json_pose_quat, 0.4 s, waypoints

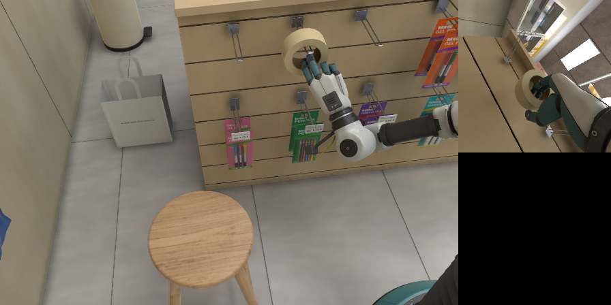R 352 -637 658, 11 -99 0, 50 6 86, 37, tips 15 21 124, 24 73 126, 6 73 125, -10 40 60, -22 40 55. Camera 517 177 1324, 5 -63 -77, -100 -1 -5
{"arm": {"position": [0.352, -0.637, 0.658], "rotation": [0.691, 0.671, 0.223, -0.146], "gripper": 0.037, "thumb": [0.015, 0.021, 0.124], "index": [0.024, 0.073, 0.126], "middle": [0.006, 0.073, 0.125], "ring": [-0.010, 0.040, 0.060], "little": [-0.022, 0.040, 0.055]}}

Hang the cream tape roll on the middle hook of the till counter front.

{"arm": {"position": [0.341, -0.577, 0.658], "rotation": [0.692, 0.671, 0.225, -0.144], "gripper": 0.047, "thumb": [0.015, 0.016, 0.125], "index": [0.024, 0.078, 0.126], "middle": [0.007, 0.078, 0.125], "ring": [-0.010, 0.040, 0.063], "little": [-0.022, 0.039, 0.059]}}
